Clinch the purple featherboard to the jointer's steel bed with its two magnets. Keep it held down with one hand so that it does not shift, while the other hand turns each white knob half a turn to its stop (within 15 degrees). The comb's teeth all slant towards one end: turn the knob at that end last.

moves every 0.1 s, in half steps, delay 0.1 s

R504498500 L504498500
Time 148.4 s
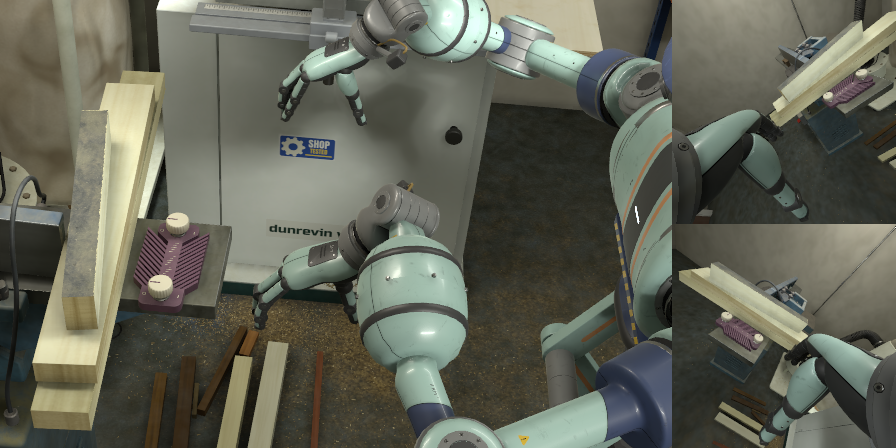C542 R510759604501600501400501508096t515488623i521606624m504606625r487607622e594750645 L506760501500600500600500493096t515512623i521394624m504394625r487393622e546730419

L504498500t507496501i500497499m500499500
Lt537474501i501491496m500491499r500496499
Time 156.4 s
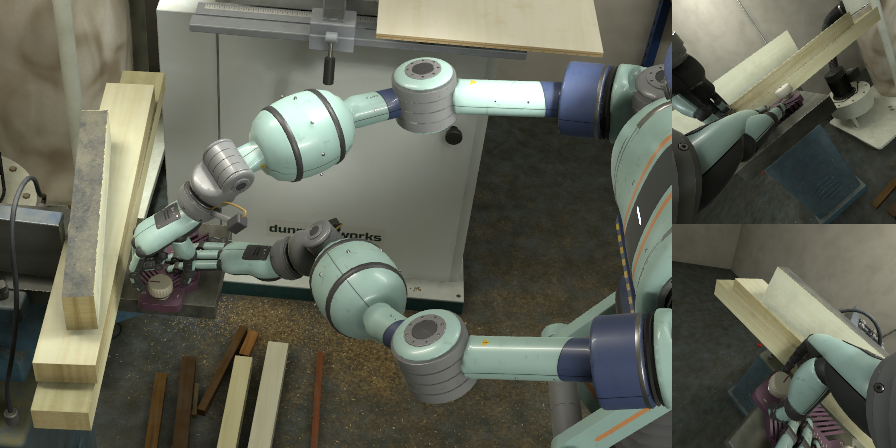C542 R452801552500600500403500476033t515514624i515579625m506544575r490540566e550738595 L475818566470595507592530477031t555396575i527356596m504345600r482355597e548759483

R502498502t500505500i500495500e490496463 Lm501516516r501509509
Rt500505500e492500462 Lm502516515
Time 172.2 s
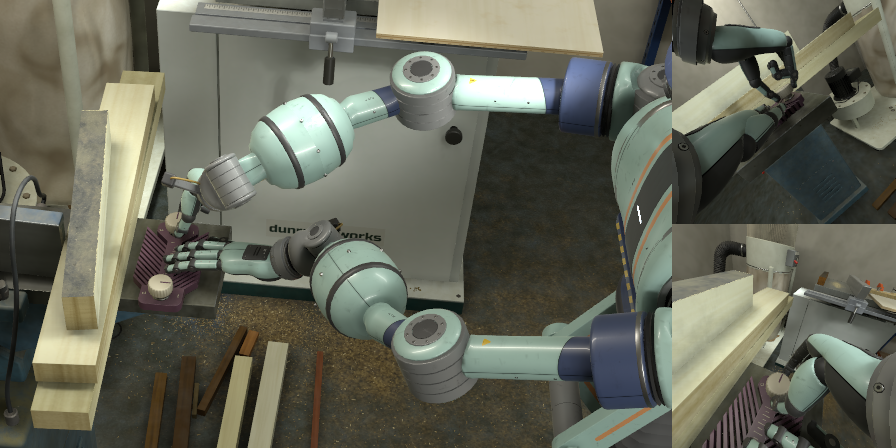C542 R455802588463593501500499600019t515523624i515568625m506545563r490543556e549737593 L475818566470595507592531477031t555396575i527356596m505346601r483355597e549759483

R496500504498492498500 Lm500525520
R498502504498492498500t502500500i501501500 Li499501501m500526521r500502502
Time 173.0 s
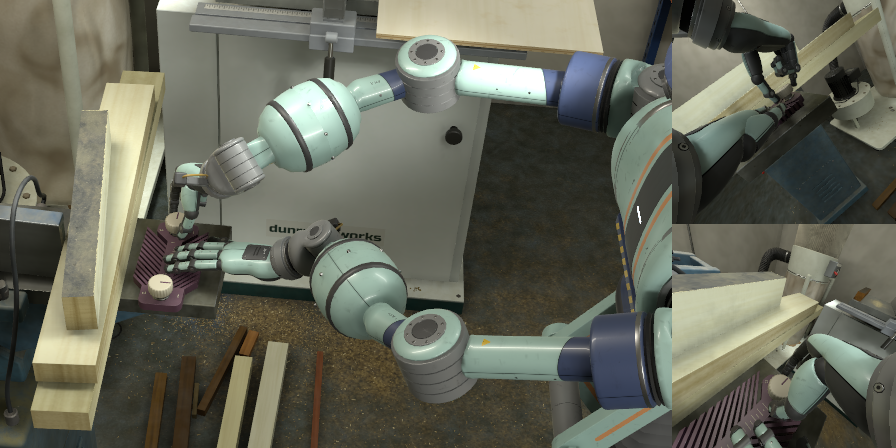C542 R454802588476596488454500589030t516515624i515576625m506544568r490542560e553734607 L475818566470595507592531477030t555396575i527356596m504346601r482355597e548759483

R498498500513412487500m500499505 Lr501505505
R500498498515420489500m500499504r500499504 Lr501506506
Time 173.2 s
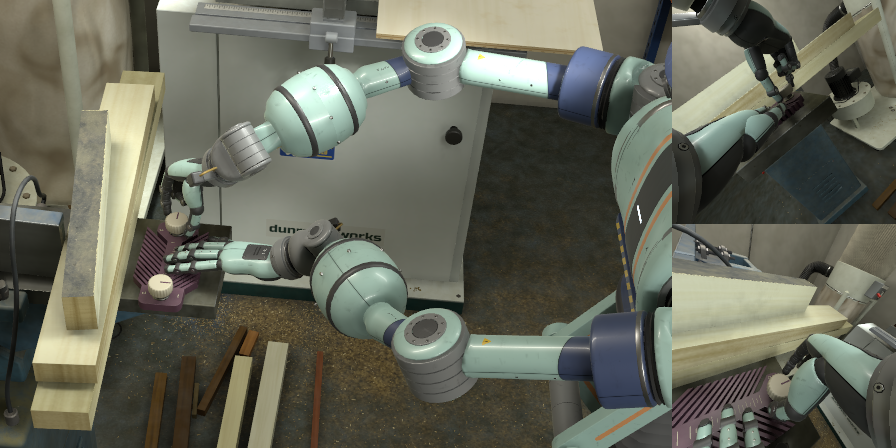C542 R454802589487598486426500568030t515516624i515577625m506544571r490541563e556733611 L475818566470595507592531477030t555396575i527356597m504347602r482355598e548759483

R500500498515424491500 Lr500501501
R500500498516428495500 Lr500501500
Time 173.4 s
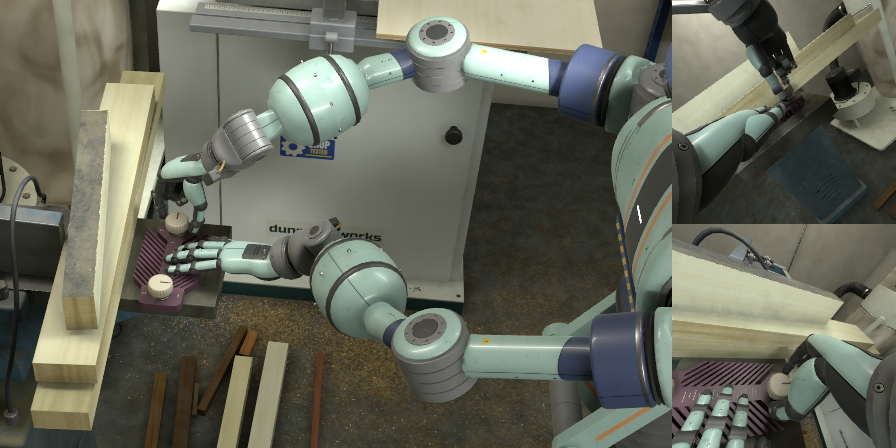C542 R454802588495599489410500543029t515516624i515577625m506543573r490540565e556733613 L475818566470595507592531477029t555396575i527357597m505348603r483357600e548759484

R502500498514432497500e490512477 Lm500526520r500501499
R504500500512442497500 Lr500501499
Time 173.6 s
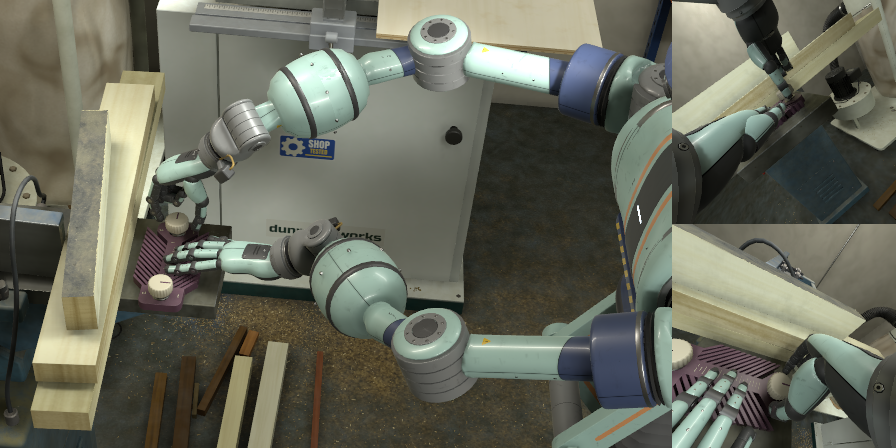C542 R453802588499600494402500518029t515516624i515577625m506543574r490540566e557733613 L475818566470595507592531477029t555396575i527357597m504347602r483356599e548759484

R504498498510456499500
R506500498508472501500 Lm501526521r500502501
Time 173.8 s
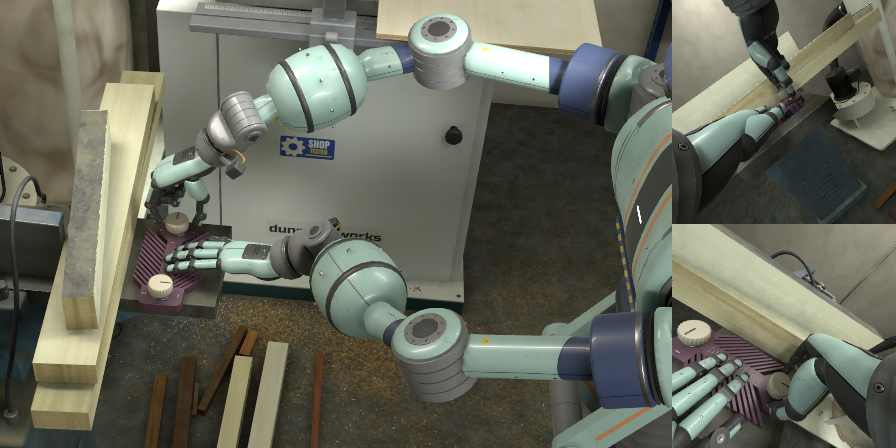C542 R453802588500600498400500498029t515516624i515577625m506543574r490540566e557733613 L475818566470595507592531477029t555396575i527357597m504347602r482356597e548759484

Lr500501500
Lm501526521r500502501
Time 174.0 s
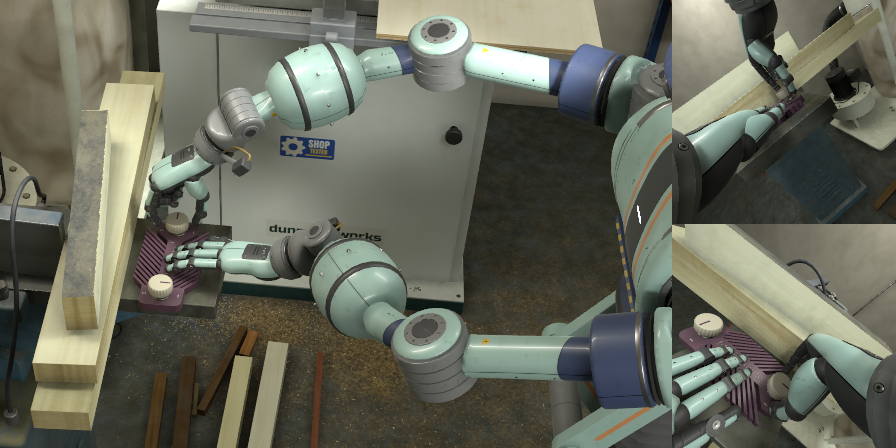C542 R453802588500600500401500489029t515516624i515577625m506543574r490540566e557733614 L475818566470595507592531477030t555396575i527357597m504347602r482356597e548759483

Lr500501501
Lr500500501
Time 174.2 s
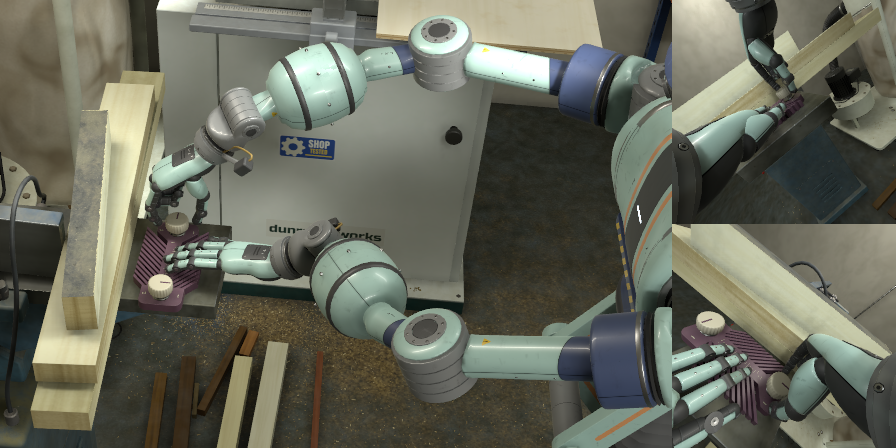C542 R453802588500600500401500490029t515516624i515577625m506543574r490540566e557733614 L475818566470595507592531477030t555396575i527356596m504346601r482356596e548759483

Lr500501502
Rt500502500i500498500
R504502498t500505500i500495500 Lr500502503
R504504498
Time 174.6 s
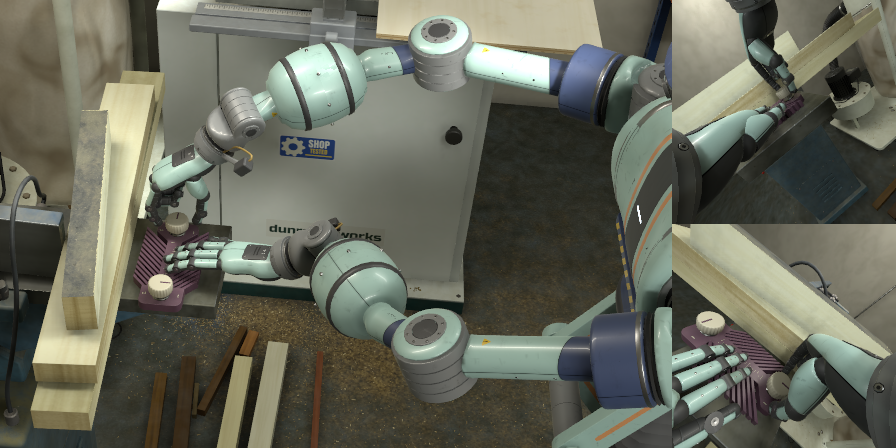C542 R453802588500600500401500490027t515518624i515575625m506543574r490540566e557734613 L475818566470595507592531477030t555396575i527356596m504346601r482356597e548759483

R504502498t500504500i500495500 Li499501502r500503504
Rt500503500i500495500
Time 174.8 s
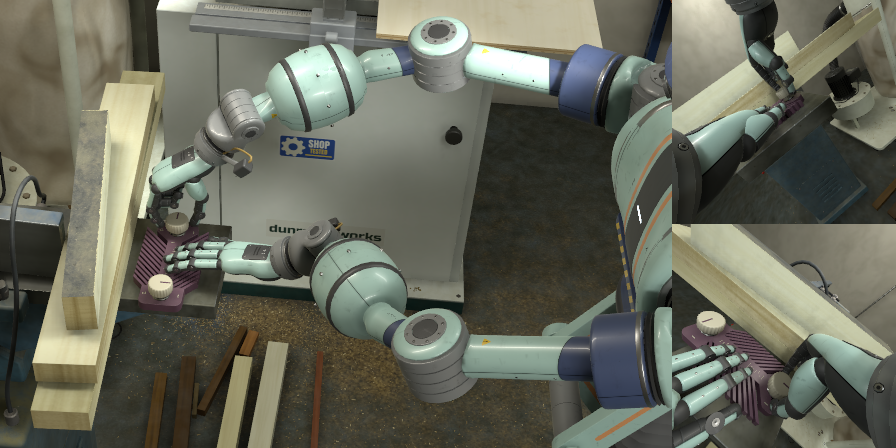C542 R453803588500600500401500490022t515520624i515572625m506543574r490540566e557734613 L475818566470595507592531477030t555396575i527356596m504346601r482356597e548759483

Rt500503500i500495500
Rt500503500i500498500 Li500501501r500502503
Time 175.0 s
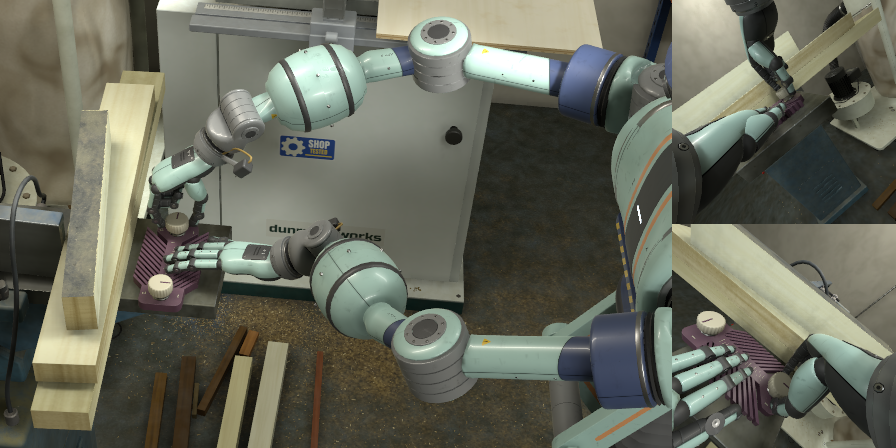C542 R453803588500600500401500490020t515521624i515570626m506543574r490540566e557734613 L475818566470595507592531477030t555396575i526356597m504346601r482356598e548759483

Rt500501500i500497499
Rt501508499i501491498m500500499r500500498
Rt501515497i502484496m500500497r500500497 Lm501526521r500502502
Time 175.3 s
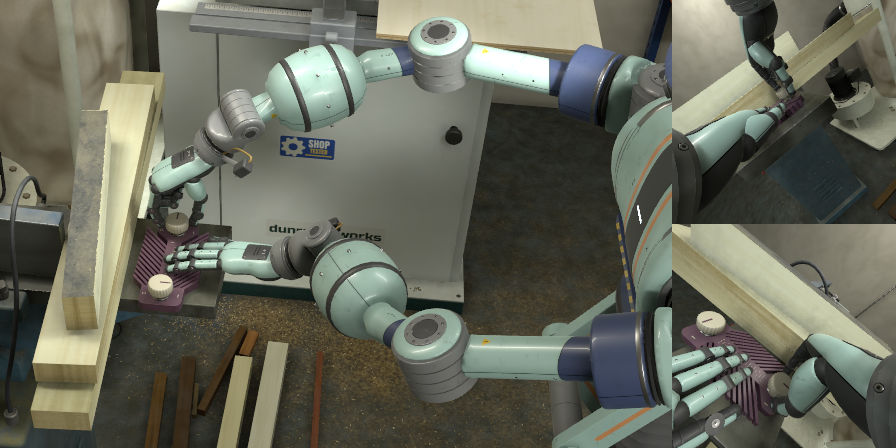C542 R453803588500600500401500490019t515522624i515570625m506543574r490540566e557734613 L475818566470595507592531477030t555396575i527356596m504346601r482355598e548759483

R504500500498506498500t501518496i502482495 Li500502502
R504500502494522498500t501518496i502481495m500500497r500500497
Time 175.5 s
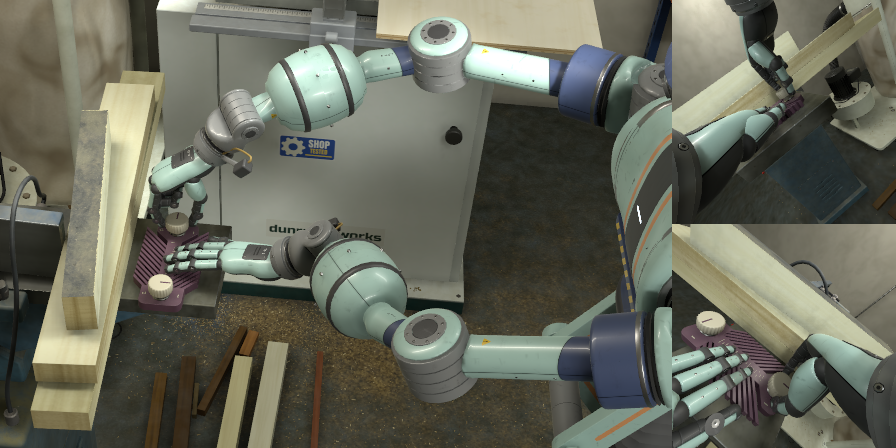C542 R453803588500600499400500491018t515523624i515569625m506543571r490540563e557734613 L475818566470595507592531477030t555396575i527356597m504346601r482355597e548759483

R506500502492540501500m500500497r500500497
R506500504488556501500t503519495m500500497e488518473 Lr500501502
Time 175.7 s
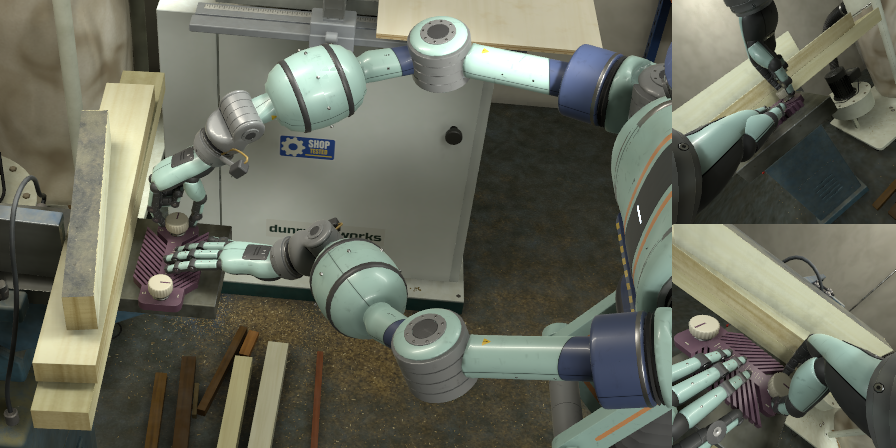C542 R453803588500600496400500505018t514523624i515568625m507543570r490540562e557733613 L475818566470595507592531477030t555396575i527356597m504346601r482355597e549759483

R506502504486566503500m500500497r500500497
R506502504484572505500
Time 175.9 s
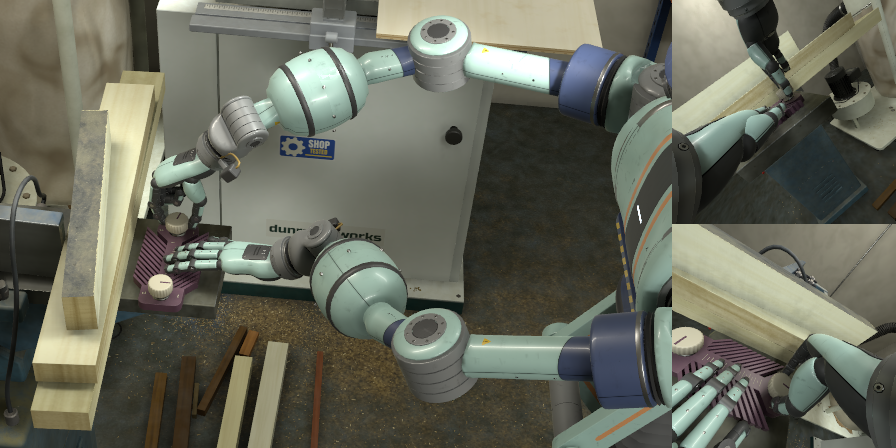C542 R453803588497600491404500529018t514523624i515568625m507543568r490540560e557734613 L475818566470595507592531477030t555396575i527356597m504346601r482355597e549758484

R506502502484576507500m500500497r500501497 Lr500501501
R504502502485582509500
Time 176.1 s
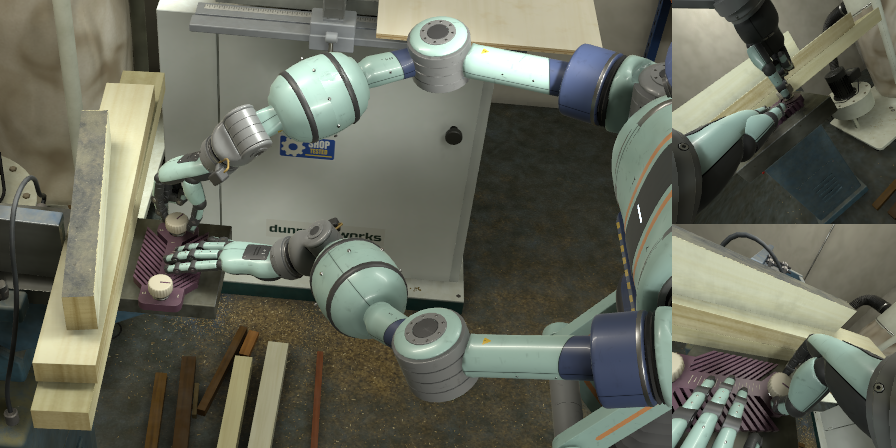C542 R454803588491599487416500555018t515523624i515568625m507543566r490540558e556733612 L475818566470595507592531477030t555396575i527356596m504346601r482355597e549759484

R506502500485588513500m500500497r500501498 Lr500502502
R506502500487590517500 Lr500501501
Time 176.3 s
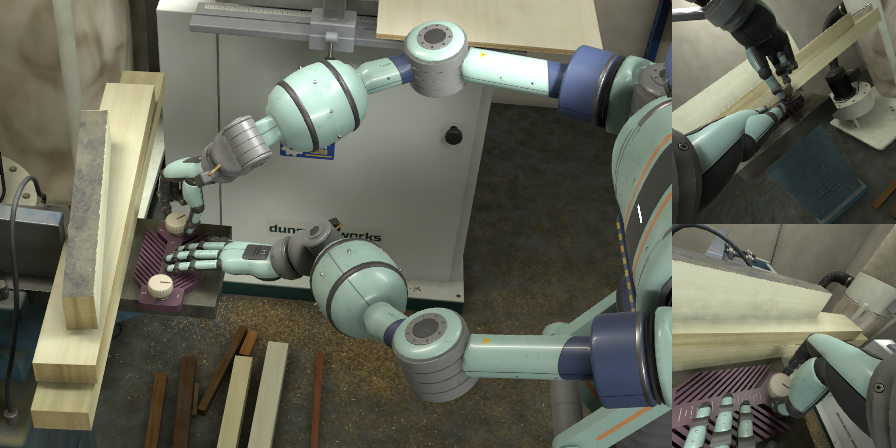C542 R454803588482597487438500579018t514522624i515567625m507543565r490541557e554734608 L475818566470595507592531477030t555396575i527356596m504346601r482355597e549759484

R506502498489592519500 Li500502503
R506502498491586519500i503483495m500501499r500502499 Lr500502502
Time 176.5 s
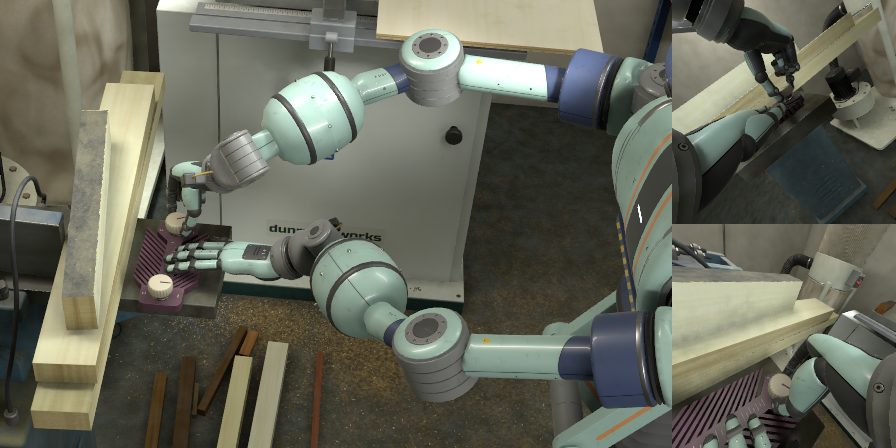C542 R454803588471595491468500595018t512522624i515567625m507543564r490541556e552735602 L475818566470595507592531477030t555396575i527356596m504346601r482355597e549759484

R506502498497562514500 Lr500502502
R506502498499536508500 Li500501501m501525521
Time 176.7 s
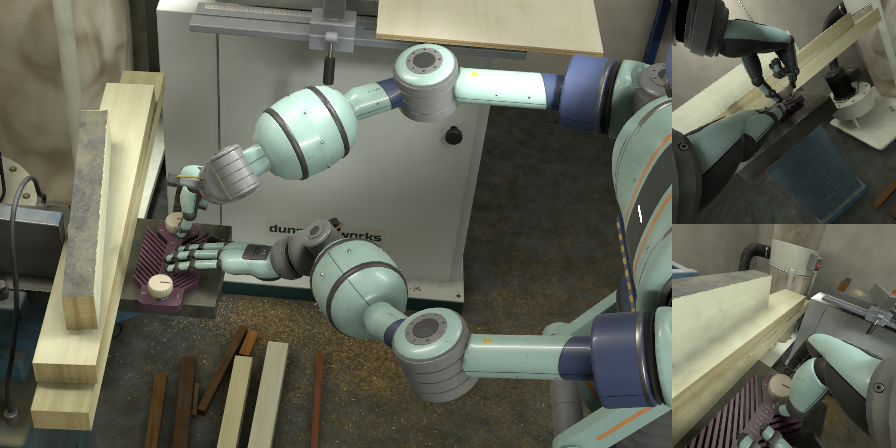C542 R454803588464593498493500600019t512522624i515567625m507544563r490543556e550737595 L475818566470595507592531477030t555396575i527356597m504346601r482355597e549759484

R504502500498516504500t506519495m500501500 Li500502502r500502502
hold
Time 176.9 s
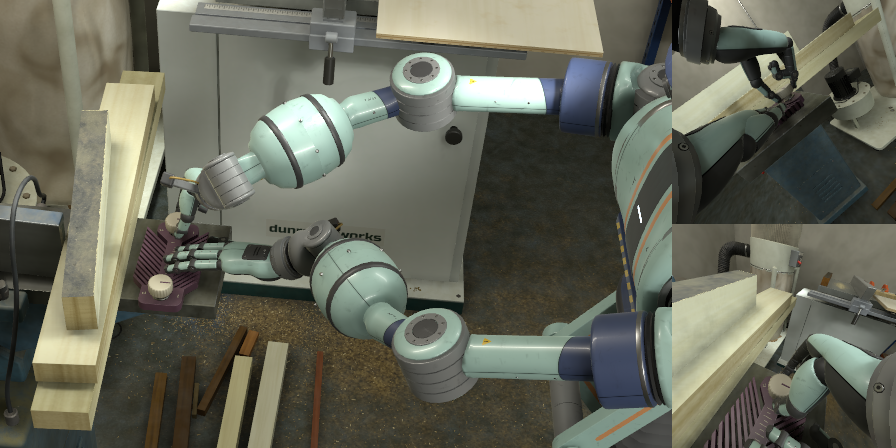C542 R454803588463593500500500600019t512522624i515567625m507545563r490543556e549737593 L475818566470595507592531477030t555396575i527356597m504346601r482355597e549759484

R502502502500502500500 Li500502501
Li500502502m501526521
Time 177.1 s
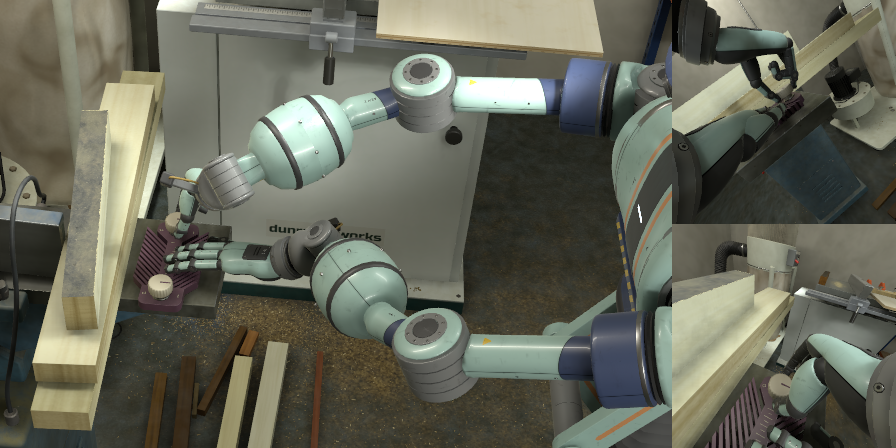C542 R454803588463593500501500600019t512522624i515567625m507545563r490543556e549737592 L475818566470595507592531477030t555396575i527356596m504346601r482355597e549759484

hold
R502500502500498500500t504513498i501489497 Li500503503r500502503
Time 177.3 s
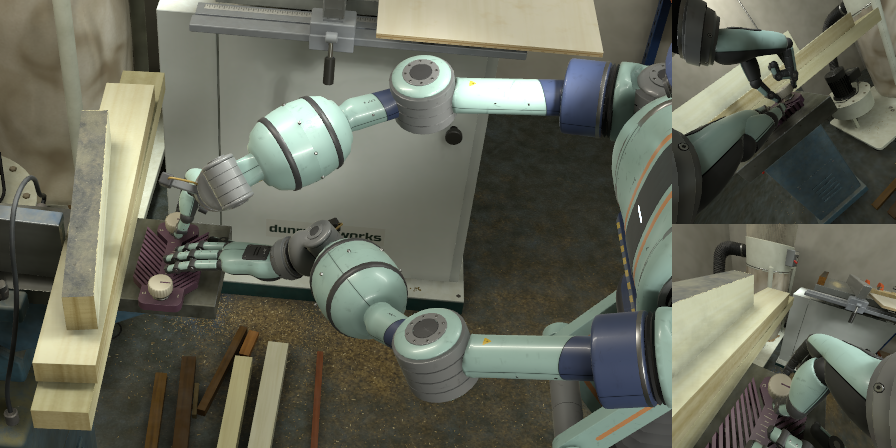C542 R454803588463593501501499600019t512522624i515567625m507545563r490543556e549738592 L475818566470595507592531477030t555396575i527356596m505346601r482355597e549759484

R500500502498496500500t501503500i500497500 Lm500526522
R500502502498494500500t500499500i500501500
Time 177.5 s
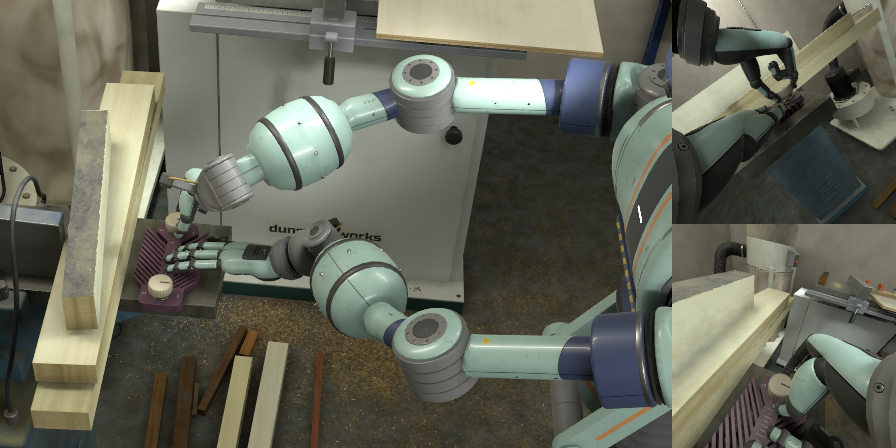C542 R454803588463593500500500600020t512521624i515568625m507545563r490543556e549737592 L475818566470595507592531477030t555396575i527357597m504346601r482355597e549759484

R502502502500492500500 Li500503504r500501501
R502502502500490500500t501500500i501501500 Li500503504m501525521
